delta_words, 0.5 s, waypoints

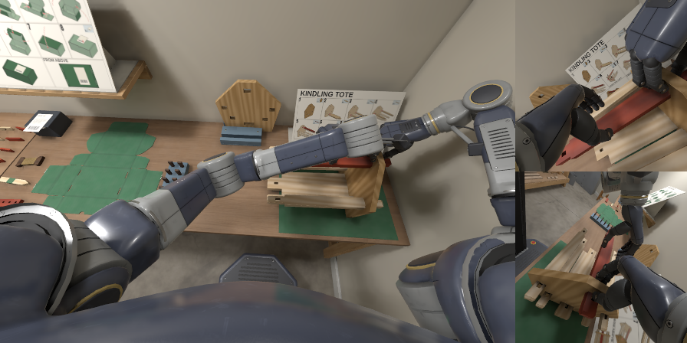R 367 475 325, -3 100 1, -99 -4 10, 12, tips 15 32 124, 25 59 125, 7 60 125, -10 42 56, -22 42 51. L 230 478 344, 5 100 0, -12 1 -99, 47, tips 15 -16 125, 21 -78 126, 4 -77 126, -13 -78 122, -27 -80 110. Base. Head 4 60. Camera 1604, 0 87 50, 100 0 0

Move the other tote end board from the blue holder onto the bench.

R right 2 down 7 tipaway 0 close 11t504531487i496484494m498486492r500500500l501500500 L left 63 up 40 away 78 tipaway 2 ccw 1 open 1t500500500i500500500m500500500r500499500l500500500 E499500
